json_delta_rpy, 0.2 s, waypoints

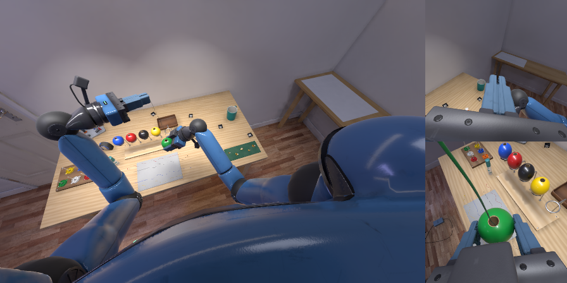R 524 76 1077, 28 70 -66, 93 -37 0, 59. L 514 74 1380, 38 -91 -17, -92 -39 0, 2. Base. Camera 96 -22 1704, 50 -17 -85, -32 -95 0

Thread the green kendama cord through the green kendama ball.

{"right": {"position": {"x": 0.1, "y": -0.2, "z": 0.2}, "grip": 0.52}, "left": {"position": {"x": -0.1, "y": 0.0, "z": 0.0}, "grip": 0.00}, "base": {"forward": 0.0, "left": -0.1, "turn_left": 0.0}}
